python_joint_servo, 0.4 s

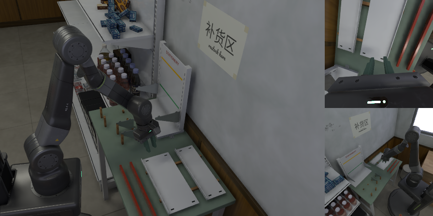R joints -22 29 109 -16 33 -88, 486 67 955, 22 -8 -97, -83 -55 -14, 26. Torso joints 482. Base. Camera 305 -817 1884, 19 76 -62, 98 -20 6
arm.servo_j([-0.382, 0.508, 1.906, -0.287, 0.570, -1.529])
arm.gripper.move(0.026)
torso.move(0.482)
base.move(0.000, 0.000, 0.000)

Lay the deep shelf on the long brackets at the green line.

arm.servo_j([-0.196, 0.571, 1.824, -0.025, 0.723, -1.620])
